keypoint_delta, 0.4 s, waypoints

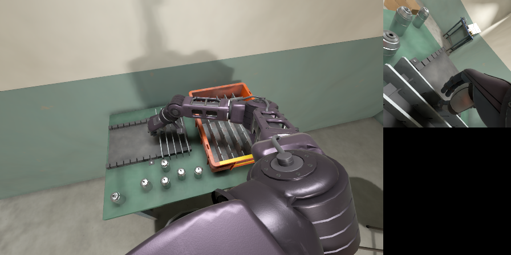R -146 587 369, -5 98 20, -97 0 -23, 14, tips 13 26 105, 20 52 105, 6 53 105, -8 34 55, -18 32 50. Base. Head -33 56. Camera 660, 0 83 56, 100 0 0

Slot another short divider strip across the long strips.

R500518501504499501495499499t500499500i500500500m500500500r500500500l501500499 B500500500 E501500
